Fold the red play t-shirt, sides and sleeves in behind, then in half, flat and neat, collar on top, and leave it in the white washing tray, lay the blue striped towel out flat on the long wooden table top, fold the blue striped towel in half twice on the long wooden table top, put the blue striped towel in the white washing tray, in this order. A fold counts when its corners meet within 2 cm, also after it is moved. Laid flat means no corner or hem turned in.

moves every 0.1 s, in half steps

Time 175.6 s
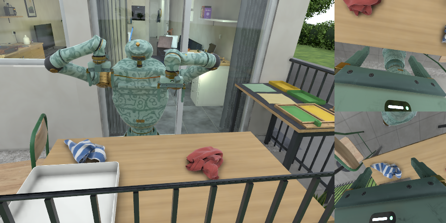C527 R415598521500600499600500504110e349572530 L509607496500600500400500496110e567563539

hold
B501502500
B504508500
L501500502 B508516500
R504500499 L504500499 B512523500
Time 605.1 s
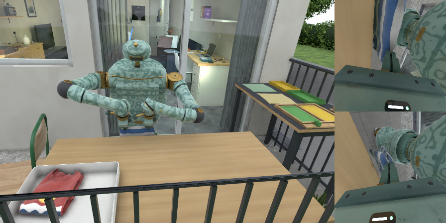C527 R443665522496588548490452587003e376597499 L477666527492588547491452587003e550637516

R502510486503500500500 L504510485503500500500
R504510485503500500500 L503510483504500499500
R503510483503500500500 L501508482506500501500
R503506480503500500500 L501506482
R503504480503500500500 L504504482
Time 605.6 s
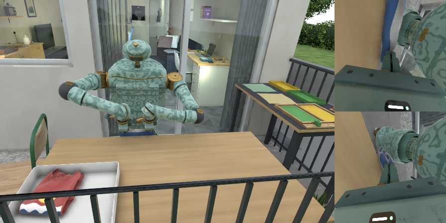C527 R444668518496586551490449586003e378599499 L478669523492586550491449586003e550638516

R503502480503500500500 L503502480503500500500
R502502479503500500500 L503502480
R502500479 L503500478
R502500479 L503500478500500500500
R503500478501500502500 L503500478
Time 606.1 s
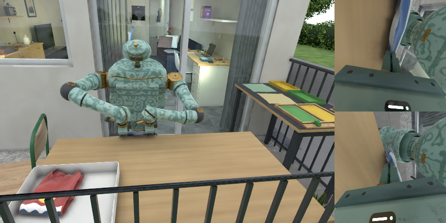C527 R444668512495585552490448585003e380599498 L479669517492585552491448585003e549636515

R504500475503500500500 L503500478503500500500
R504500475 L504500475
R502500476 L504500475
R502500476500500500500 L504500475500500500500
R503500473 L504498475
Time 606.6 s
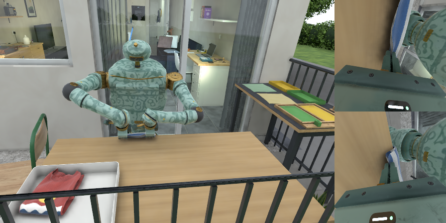C527 R446668505495584554490446584003e383599498 L480669509492584553491446584003e548635514

R503500473501500502500 L503498473
R504500475 L504500475500500500500
R502500476 L504500475
R502500476 L502500476
R504498475 L502500476500500500500
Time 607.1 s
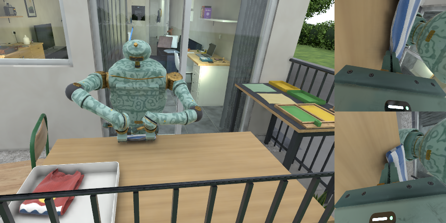C527 R446669498495584554490445583003e387599497 L481669502491584554491446584003e546632512

R504498475 L504498475e495480489
R503500473 L504498472e495474489
R501500472 L503498470
R503500470 L503498470
R503500470 L505500469
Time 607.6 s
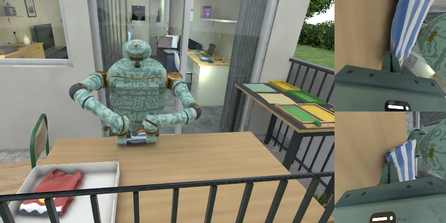C527 R447669490495584554490445583003e392599496 L482669494491584554491446583003e544628510

R503500470 L504500472
R504498472 L504500472
R504498472 L504498472
R503500473 L504498472
R502500476 L504498475
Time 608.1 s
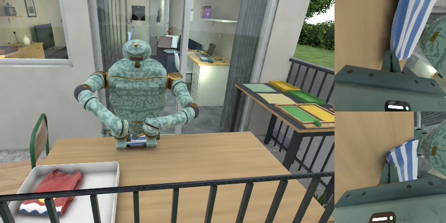C527 R448669483495584554490445583003e398600496 L483669487491584554491446583003e540626508

R502498476 L502500476
R502498479 L500500480
R501498482 L503498483e490484493
R502498486 L502498486
R502500489 L502498489
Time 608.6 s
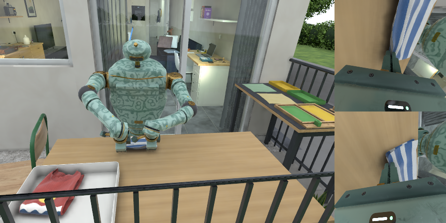C527 R449669477495584554490446583003e403602496 L483669481491584554491446584003e537623506

L501500494
hold
hold
R500498500500500500510 L500498500500500500510
R500498500500500500505 L502498499500500500506
R500498497500500500503 L500498497500500500507
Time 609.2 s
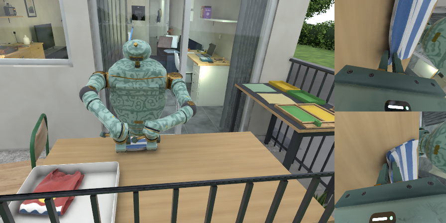C527 R449669476495584554490446583007e404602496 L484669480491584554491446584007e536623506

R500496497497500500500 L500496497497500500500
R501496494496500501506 L499496496497500500506
R501496494496500501500 L501496494497500500500
R501496492496500498503 L501496492494500499503
R501496492496500498500 L501496492494500499500
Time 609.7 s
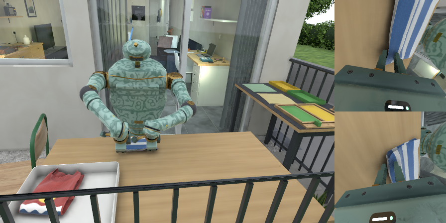C527 R449668474495585552490448585021e405601496 L484669479492585551491448585021e536622506

R502496489494500499503 L502496489494500499503
R502496486493500500500 L501496487494500499500
R501496484492500499503 L502496486492500499503
R501496484492500499500 L502496486492500499500
R502496486492500499503 L502496486492500499503
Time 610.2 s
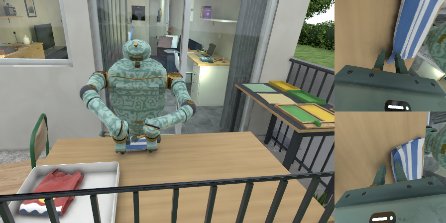C527 R450667471496588547489453588027e405600496 L484668475492588546490453588027e535622506

R502496489490500500500 L501496487490500500500
R501494492489500498503 L500494490489500498503
R501490494489500498500 L501490494489500498500
R501486494487500499504 L502486496486500498504
R501482494484500499500 L502482496484500499500
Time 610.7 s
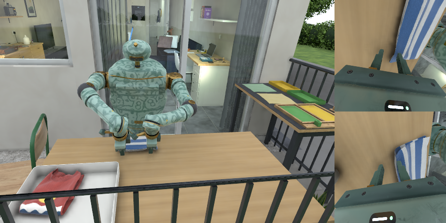C527 R450666468497593537489463592037e402597497 L485666472494593536490463592037e537621506

R499478496483500497503 L500478497484500499503
R499474496483500497500 L498474497483500497500
R500472497483500497503 L500472497483500497503
R502470503483500497500 L501470502483500497500
R500468507483500497504 L499468508484500499504
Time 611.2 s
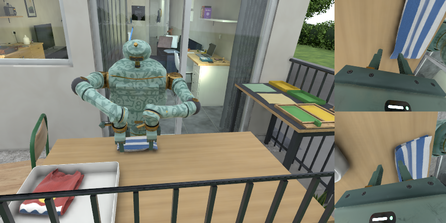C527 R450660467499597524488476596043e395590498 L485660471495597523489476597043e541618507

R498466514486500498500 L499468516484500499500
R499466518486500498503 L497466520486500498503
R499470518486500498500 L499470518488500497500
R497474517489500498500 L497476517490500497500
L499488508494500499500
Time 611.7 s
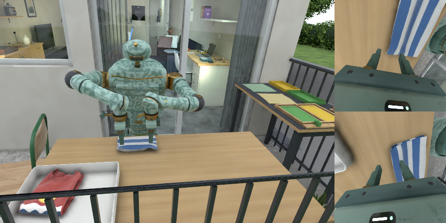C527 R450651471501600509488491599050e387583500 L484652476497600509489491599050e546613508

R500494503 L500496503
hold
hold
hold
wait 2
L498498501
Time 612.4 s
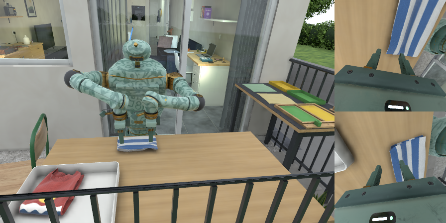C527 R450651471501600509488491599050e387583500 L484651476497600508489491599050e546613508

hold
hold
hold
R498506514498500501500 L498506514497500500500
R496514528496500501500 L497514530e511518505
R492522540493500500500 L494522542494498499500e513524508
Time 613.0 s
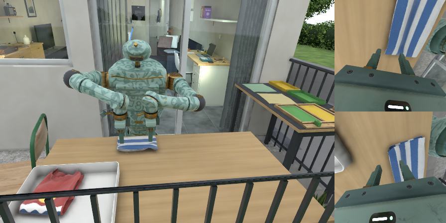C527 R449652473500600508488492599050e385583500 L484652478497600507489492599050e547614508

R490526544493500500500 L493526548493498498500e514520509
R490528547493498500500 L492528550493500498500e513518508
R491530549493498500500 L492530550493500498500e510520507
R492530540 L494530542494500499500
R495526531497500500500 L496528532496500498500
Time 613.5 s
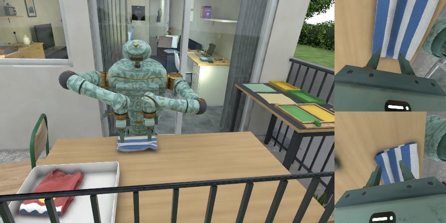C527 R447659485500600501487499599050e380585501 L482660490499600501488499599050e551620511

R497528522 L499528523
R498528514 L499526513
R500528510e505508496 L499526508
R500526507 L499526508
R500524507 L500526507
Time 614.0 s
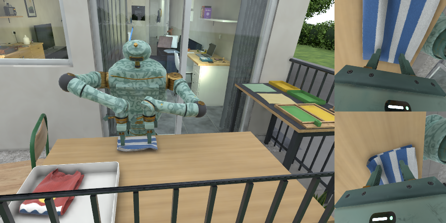C527 R447668489500600500487500599050e380588500 L482668494500600500488500599050e551625512

R499522506 L499524506
R499518506 L499518506
R500514503 L501512504
R500508503 L501508502
hold
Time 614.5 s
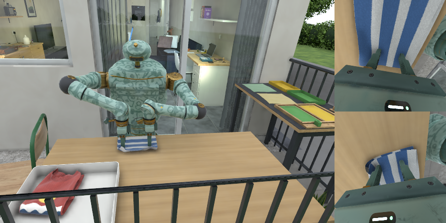C527 R446672490500600500487500599050e380591499 L482673495500600500488500599050e551629513

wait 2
L500500503
R500500503
R499500508 L500500507
R498502514 L498500511
R497500517 L497500517
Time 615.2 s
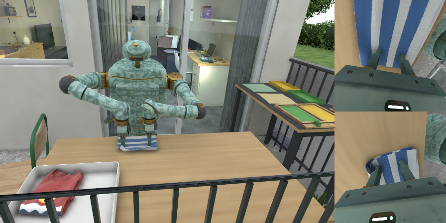C527 R446672491500600500487500599050e380591499 L481673497500600500488500599050e551628513

R498500521 L497500520
R496500525 L498500521e501508504
R496500525 L497500522e501508504
R496500525 L497500522
R496502525 L497500522
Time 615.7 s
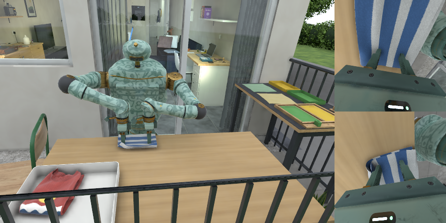C527 R445672497500600500487500599050e379590500 L481673502500600500488500599050e551629514

R498500524 L498500521
R499500523 L498500521
R498500521 L499500518
R497500517 L498500514
R498500511 L497500510
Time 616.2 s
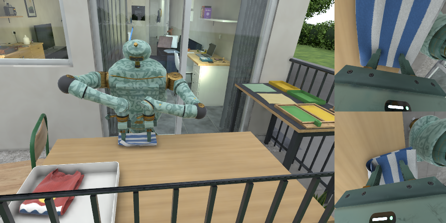C527 R445672502500600500487500599050e378590500 L480673507500600500488500599050e552628513

R499498506 L498498507
R500490503 L500490503
R500482503 L501482502
R501472502 L501474502
R500466500497500500500 L500468503498500501500
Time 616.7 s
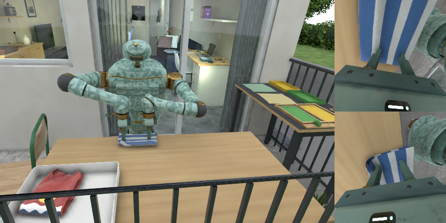C527 R445668503500600500487500599050e377588501 L480669507500600500488500599050e552625512

R497464502493500500500 L502462503493500500500
R496464505489500498500 L504462505489500498500
R498466507486500498500 L505468506486500498500
R496474505487500499500 L504476505489500498500
R497486502 L502486503494500499500
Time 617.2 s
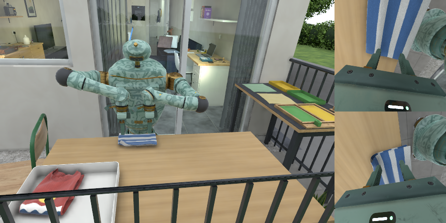C527 R444660504501599490487510599050e376582503 L481660508501599490488510599050e552617511

hold
hold
hold
B497500501
B487499503
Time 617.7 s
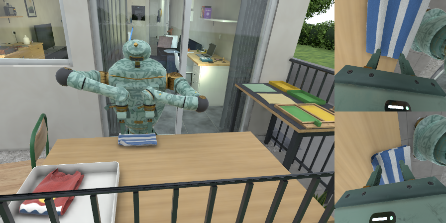C527 R444660504501600490487510599050e375581504 L481661509501600490488510599050e552616511

B472499507
B458498511
B449498513
R500498503499500498500 B446497514
B450497513
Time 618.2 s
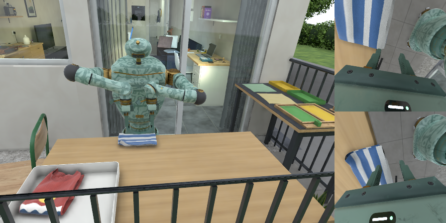C527 R446660529502599490483510598050e377581523 L483660535501599490483510598050e554616537

R500500500 B460498511
B474499507
hold
hold
hold
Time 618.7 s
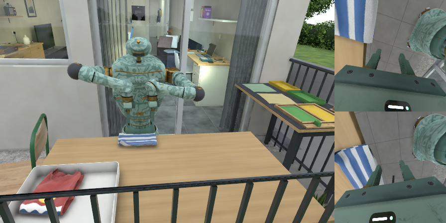C527 R446660537502599490481510598050e378581532 L483660544502599490482510598050e554616551

hold
hold
hold
hold
hold
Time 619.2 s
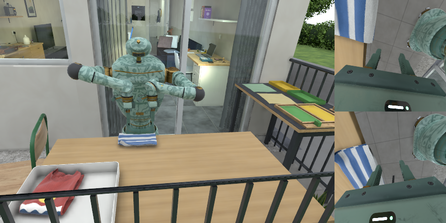C527 R446660537502599490481510598050e378581532 L483660544502599490482510598050e554616551

R500498503498492501500 L500500500497500500500
R498496501498484501500 L500502497494500499503
R498496501500482503500 L500504497492500499500
R498496501501480502500 L499504496492500499500
R497496500500474500500 L499504496492500499500
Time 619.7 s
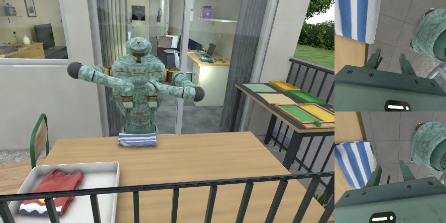C527 R446659537503599490466510594050e377581533 L483661543502599484482516597053e554617551

R497496500498470501500 L499504496489500498500
R496496501498466501500 L499506496488502497500
R497496502500464503500 L500506493488502497503
R494496502500466503500 L500506493489500498500
R496496501498466501500 L500506493486500498500
